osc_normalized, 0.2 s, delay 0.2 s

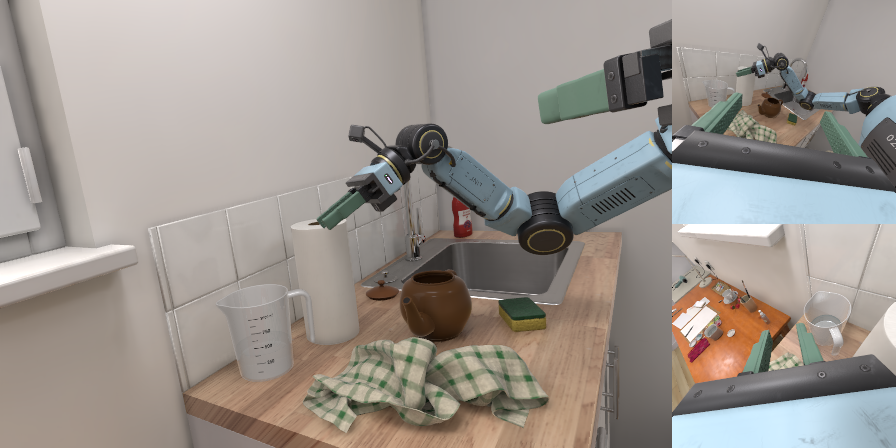R 613 -359 278, 85 19 -49, 17 -98 -10, 35. L 420 79 412, 0 -100 -7, -100 0 7, 110. Camera 649 359 403, -7 -98 -18, -99 9 -12

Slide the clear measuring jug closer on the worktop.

[0.235, -0.041, -0.148, -0.049, 0.078, -0.036, 0.36, 0.000, 0.000, 0.000, 0.000, 0.000, 0.000, -1.00]
